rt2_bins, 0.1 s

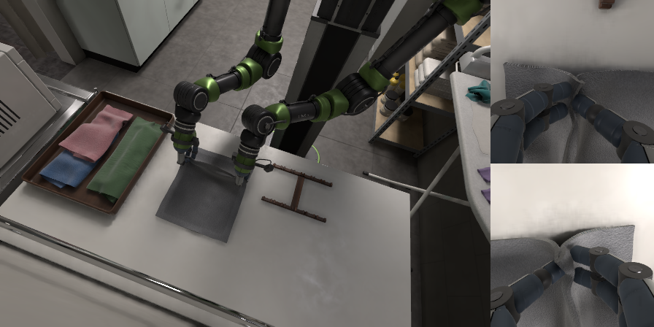R 503 -368 896, 0 1 -100, -100 3 0, 3, tips 0 -14 144, 12 6 147, -12 6 145. L 512 -168 900, 0 0 -100, 100 -3 0, 1, tips 0 8 145, 12 -8 147, -12 -11 147. Base. Camera 861 -110 1628, -48 -8 -87, -32 94 9

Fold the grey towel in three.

0 128 128 130 128 128 128 255 128 128 128 128 128 128 128 128 128 128 128 130 128 128 128 255 128 128 128 128 128 128 128 128 128 128 128 128
